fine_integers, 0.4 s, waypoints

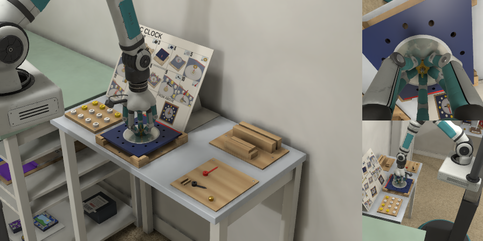R 484 79 49, 0 0 -100, 91 42 0, 19, tips 0 -18 146, 17 -6 146, 10 14 146, -10 15 146, -16 -5 146. Base. Camera -260 -1207 923, 50 71 -49, 81 -58 -1
48371,7896,4937,16898,26481,-47,1942,0,-1840,14617,1654,-601,14551,1000,1409,14573,-959,1459,14625,-1638,-540,14590,0,0,0

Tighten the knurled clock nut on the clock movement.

48335,7894,4984,26395,16990,11,485,0,-528,13901,113,130,13559,-52,81,13584,-89,-227,13526,62,-134,13589,3,-9,1
